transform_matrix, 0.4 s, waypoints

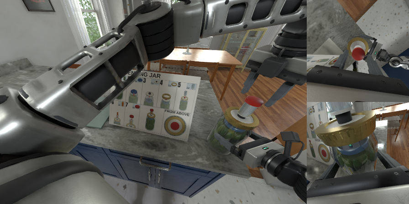R 472 -100 101, 65 67 -34, 72 -70 0, 110. L 478 -91 283, 10 -7 -99, -59 -81 0, 56. Base. Head 31 40. Camera 114 44 461, 65 40 -64, 52 -86 0
right matrix: 0.238 0.718 0.654 0.472 0.246 -0.696 0.674 -0.100 0.940 0.001 -0.342 0.101; gripper: 0.110
left matrix: 0.801 -0.591 0.098 0.478 -0.587 -0.807 -0.069 -0.091 0.120 -0.002 -0.993 0.283; gripper: 0.056
base: 0.000 0.000 0.000
head: 0.545 0.700

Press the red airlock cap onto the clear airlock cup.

right matrix: 0.237 0.718 0.655 0.433 0.246 -0.696 0.674 -0.140 0.940 0.001 -0.342 0.112
left matrix: 0.800 -0.591 0.100 0.443 -0.587 -0.806 -0.069 -0.066 0.121 -0.003 -0.993 0.337
head: 0.544 0.698
